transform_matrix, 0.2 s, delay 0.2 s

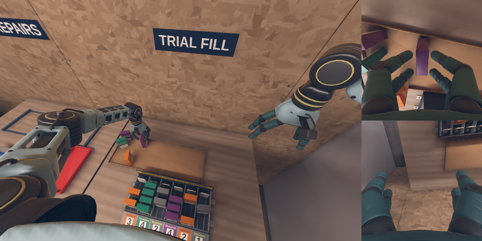R 441 -180 443, 0 0 -100, 0 100 0, 112, tips 19 -66 131, 19 66 131, -19 66 131, -19 -66 131. L 513 391 99, 0 0 -100, 28 -96 0, 29, tips 19 23 131, 19 -23 131, -19 -23 131, -19 23 131. Base. Head 17 49. Camera 129 24 786, 63 20 -75, 30 -95 0
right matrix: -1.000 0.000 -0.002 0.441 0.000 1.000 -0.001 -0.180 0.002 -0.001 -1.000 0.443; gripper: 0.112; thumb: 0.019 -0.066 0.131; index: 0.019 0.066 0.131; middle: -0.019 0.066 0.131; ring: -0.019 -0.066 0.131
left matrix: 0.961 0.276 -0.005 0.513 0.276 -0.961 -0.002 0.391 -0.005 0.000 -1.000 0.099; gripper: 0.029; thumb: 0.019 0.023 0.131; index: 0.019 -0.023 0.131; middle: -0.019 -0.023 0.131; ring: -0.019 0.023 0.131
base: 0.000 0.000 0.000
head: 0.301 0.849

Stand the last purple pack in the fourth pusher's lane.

right matrix: -1.000 0.000 -0.003 0.441 0.000 1.000 0.000 -0.180 0.003 0.000 -1.000 0.443
left matrix: 0.961 0.277 -0.003 0.513 0.277 -0.961 0.000 0.390 -0.003 -0.001 -1.000 0.090; gripper: 0.017; thumb: 0.019 0.016 0.130; index: 0.019 -0.014 0.129; middle: -0.019 -0.015 0.130; ring: -0.019 0.013 0.129
